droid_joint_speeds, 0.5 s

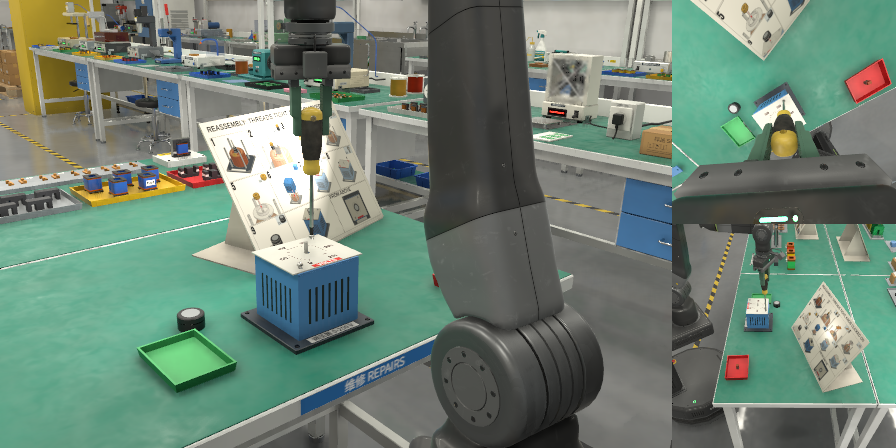R joints 42 22 67 0 90 20, 374 -368 294, 0 0 -100, -88 -47 0, 31. Torso joints 347. Base. Camera 86 553 469, 25 -91 -32, -96 -26 1

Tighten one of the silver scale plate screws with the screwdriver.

[0.00, 0.00, 0.00, 0.01, 0.00, 2.23, 0.81, 0.000, 0.000, 0.000, 0.000]
